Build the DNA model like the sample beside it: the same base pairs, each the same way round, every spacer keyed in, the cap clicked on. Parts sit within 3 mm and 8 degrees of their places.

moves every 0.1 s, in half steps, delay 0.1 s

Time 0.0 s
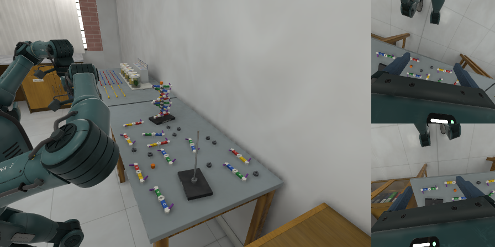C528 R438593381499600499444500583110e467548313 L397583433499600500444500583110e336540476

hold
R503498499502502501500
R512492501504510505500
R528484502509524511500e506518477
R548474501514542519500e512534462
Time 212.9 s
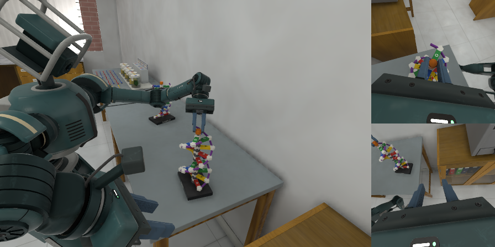C528 R497579307557571542559500419044e402579281 L520596414495570429400499506021e471593495

hold
L500500500
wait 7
L500500500500500500523
L500498500
hold
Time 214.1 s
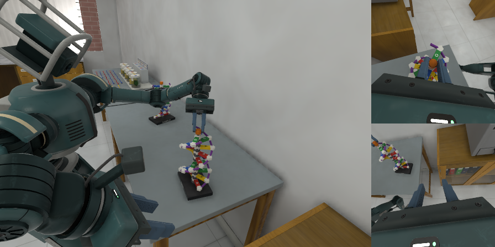C528 R497579307557571542559500419044e402579281 L520596414495570429400500506025e471593495

L500498500
hold
hold
L501498503
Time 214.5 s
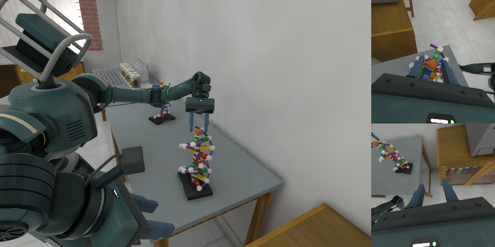C528 R497579307557571542559500419044e402579281 L520596414495570429400499506044e471593495

L501488513
L502474526
L502456543
L504442554
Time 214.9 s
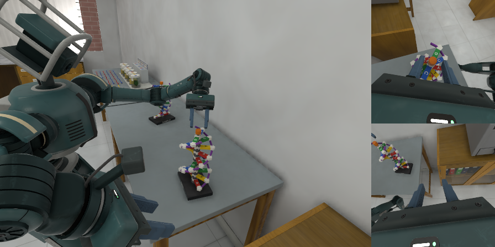C528 R497579307557571542559500419044e402579281 L520590419495570429400499506044e471590497

L502434560
L504430561
L504438551
L503452541
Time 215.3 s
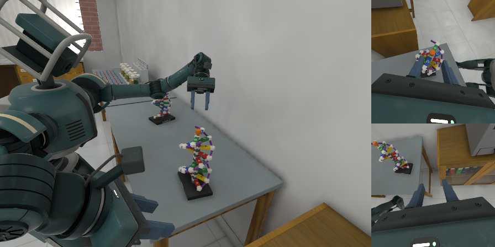C528 R497579307557571542559500419044e402579281 L521576432495570429400499506044e470581500

L502468528
L502478518
L502490508
hold
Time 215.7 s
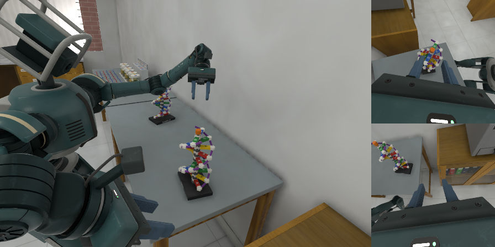C528 R497579307557571542559500419044e402579281 L521571436495570429400499506044e470578501

hold
hold
hold
hold
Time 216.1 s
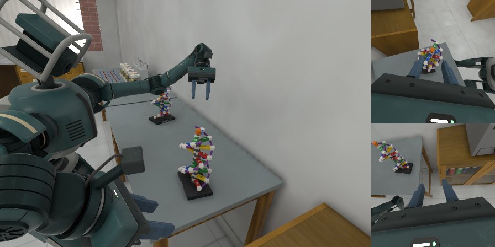C528 R497579307557571542559500419044e402579281 L521571436495570429400499506044e470577501

hold
hold
hold
hold
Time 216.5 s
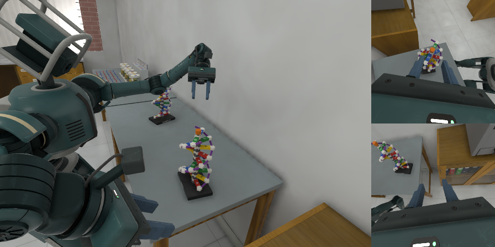C528 R497579307557571542559500419044e402579281 L521571436495570429400499506044e470577501

done
